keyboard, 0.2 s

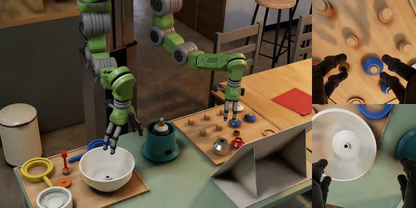R -102 960 1292, 0 100 0, 66 0 75, 126, tips 18 -74 147, 18 74 147, -18 74 147, -18 -74 147. L 352 1065 1639, -1 100 0, 17 0 99, 63, tips 19 39 146, 18 -39 146, -18 -39 146, -18 39 146. Base. Camera 1144, 1 53 85, 100 -2 0

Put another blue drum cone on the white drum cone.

L> d24 f19 w14
